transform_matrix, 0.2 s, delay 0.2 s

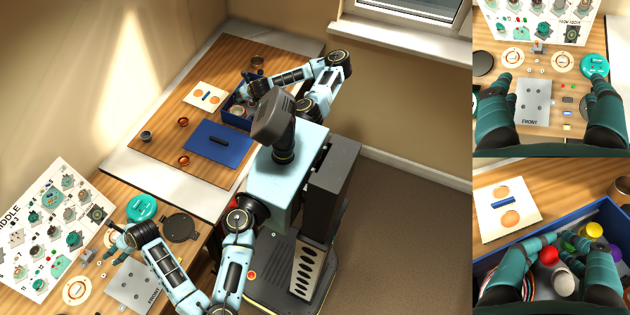R 452 -427 71, 63 -32 -71, -45 -89 0, 6, tips 19 1 127, 19 22 131, -19 20 131, -19 -30 132. L 403 416 212, 61 5 -79, 9 -100 0, 112, tips 19 66 131, 19 -66 131, -19 -66 131, -19 66 131. Base. Camera -213 603 1316, 34 -47 -82, -87 -50 -7
right matrix: 0.632 -0.454 0.628 0.452 -0.324 -0.891 -0.318 -0.427 0.704 -0.003 -0.710 0.071; gripper: 0.006; thumb: 0.019 0.001 0.127; index: 0.019 0.022 0.131; middle: -0.019 0.020 0.131; ring: -0.019 -0.030 0.132
left matrix: 0.787 0.089 0.611 0.403 0.071 -0.996 0.053 0.416 0.613 0.002 -0.790 0.212; gripper: 0.112; thumb: 0.019 0.066 0.131; index: 0.019 -0.066 0.131; middle: -0.019 -0.066 0.131; ring: -0.019 0.066 0.131
base: 0.000 0.000 0.000

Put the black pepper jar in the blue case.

right matrix: 0.649 -0.386 0.655 0.454 -0.270 -0.922 -0.276 -0.442 0.711 0.002 -0.703 0.133; gripper: 0.005
left matrix: 0.786 0.089 0.612 0.403 0.071 -0.996 0.053 0.416 0.614 0.002 -0.789 0.212
